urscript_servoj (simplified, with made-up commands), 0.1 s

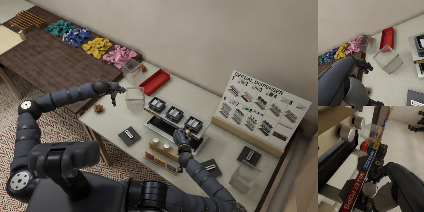R joints 1 65 -30 122 -17 -33 3, 527 -324 194, 79 -46 -40, 50 86 1, 27, tips 16 26 124, 24 67 125, 7 68 125, -10 42 56, -22 42 51. L joints 94 25 -95 86 61 -69 66, 651 69 308, 0 1 -100, -100 3 0, 77, tips 15 -1 124, 24 -92 126, 6 -93 126, -10 -40 66, -22 -39 59. Torso joints 735. Base. Camera -195 -320 1337, 61 11 -78, 12 -99 -5
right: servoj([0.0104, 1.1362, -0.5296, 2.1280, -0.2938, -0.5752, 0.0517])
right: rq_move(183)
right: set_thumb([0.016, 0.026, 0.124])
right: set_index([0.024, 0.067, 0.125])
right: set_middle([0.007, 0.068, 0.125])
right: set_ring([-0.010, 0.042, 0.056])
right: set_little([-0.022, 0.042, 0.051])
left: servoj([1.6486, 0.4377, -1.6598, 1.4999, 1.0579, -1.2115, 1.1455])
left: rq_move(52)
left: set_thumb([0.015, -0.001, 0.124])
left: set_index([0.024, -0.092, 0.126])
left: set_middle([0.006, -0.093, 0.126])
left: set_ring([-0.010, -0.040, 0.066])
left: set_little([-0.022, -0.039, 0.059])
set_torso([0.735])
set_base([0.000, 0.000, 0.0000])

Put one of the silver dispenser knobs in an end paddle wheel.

right: servoj([0.0169, 1.1364, -0.5310, 2.1204, -0.2885, -0.5692, 0.0498])
right: rq_move(221)
right: set_thumb([0.020, 0.065, 0.107])
right: set_index([0.021, 0.045, 0.117])
right: set_middle([0.006, 0.049, 0.117])
left: set_middle([0.006, -0.093, 0.125])
left: set_ring([-0.010, -0.041, 0.065])
left: set_little([-0.021, -0.039, 0.059])
set_base([0.000, 0.000, -0.0001])
